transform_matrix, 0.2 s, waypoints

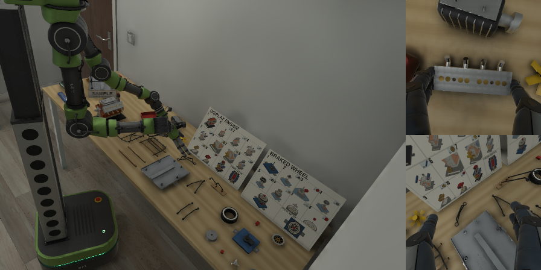R 578 -223 191, 63 -13 -77, -21 -98 0, 126, tips 0 -75 146, 12 74 147, -12 74 147. L 604 155 19, 28 12 -95, 38 -93 0, 126, tips 0 74 145, 12 -73 146, -12 -74 145. Base. Camera 63 -1285 1153, 40 69 -60, 91 -39 16
right matrix: 0.751 -0.207 0.628 0.578 -0.159 -0.978 -0.133 -0.223 0.641 0.000 -0.767 0.191; gripper: 0.126; thumb: 0.000 -0.075 0.146; index: 0.012 0.074 0.147; middle: -0.012 0.074 0.147
left matrix: 0.883 0.376 0.281 0.604 0.358 -0.927 0.116 0.155 0.304 -0.002 -0.953 0.019; gripper: 0.126; thumb: 0.000 0.074 0.145; index: 0.012 -0.073 0.146; middle: -0.012 -0.074 0.145
base: 0.000 0.000 0.000

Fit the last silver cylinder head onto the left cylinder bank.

right matrix: 0.751 -0.207 0.628 0.578 -0.158 -0.978 -0.133 -0.223 0.641 0.000 -0.767 0.191
left matrix: 0.883 0.376 0.281 0.604 0.358 -0.927 0.116 0.155 0.304 -0.002 -0.953 0.020; gripper: 0.114; thumb: 0.000 0.054 0.150; index: 0.012 -0.056 0.150; middle: -0.012 -0.055 0.151
